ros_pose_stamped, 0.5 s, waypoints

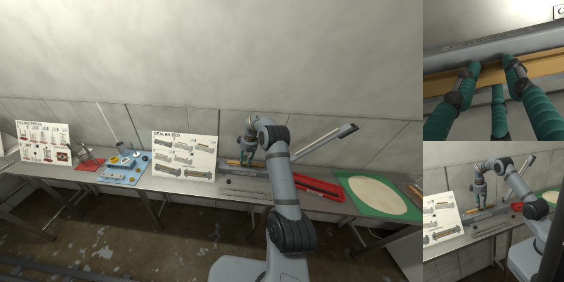R 672 46 91, 0 0 -100, -50 87 0, 36. Camera 25 180 776, 77 10 -63, 13 -99 0
pose: {position: {x: 0.6717, y: 0.0465, z: 0.0910}, orientation: {x: 0.257, y: -0.966, z: 0.000, w: 0.002}}
gripper: {position: 0.0359}

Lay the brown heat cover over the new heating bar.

pose: {position: {x: 0.6719, y: 0.0464, z: 0.0806}, orientation: {x: 0.257, y: -0.966, z: 0.000, w: 0.001}}
gripper: {position: 0.0312}
